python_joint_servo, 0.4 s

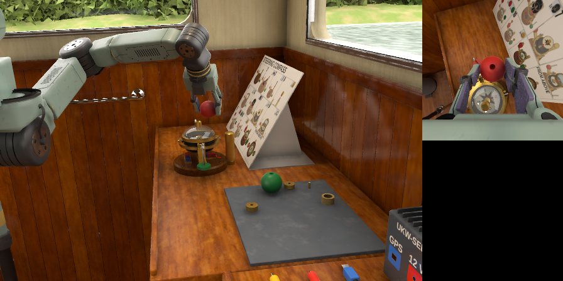R joints -71 111 75 111 100 105 -103, 710 205 982, 26 52 -81, 90 -43 1, 49. Torso joints 578. Base. Camera 437 -937 1266, 22 92 -32, 97 -25 -4
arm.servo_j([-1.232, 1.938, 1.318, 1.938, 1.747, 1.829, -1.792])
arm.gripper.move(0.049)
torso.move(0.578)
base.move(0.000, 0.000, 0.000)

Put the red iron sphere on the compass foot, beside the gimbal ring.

arm.servo_j([-1.319, 1.937, 1.337, 1.925, 1.748, 1.868, -1.851])
arm.gripper.move(0.041)
